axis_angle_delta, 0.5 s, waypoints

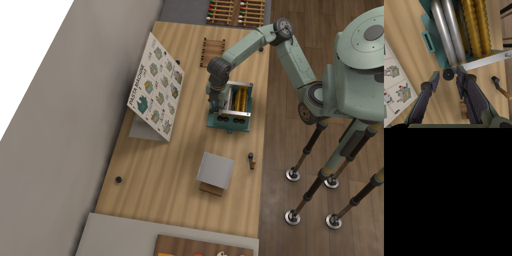R 644 33 151, 0 0 -100, -95 32 0, 37. Base. Camera 583 918 1387, 10 -52 -85, -99 -16 -2

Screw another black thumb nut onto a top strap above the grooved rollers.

position: 0.0 0.0 6.5; rotation: 0.00 0.00 1.00 28.8; gripper: 4.2
base: 0.0 0.0 0.0
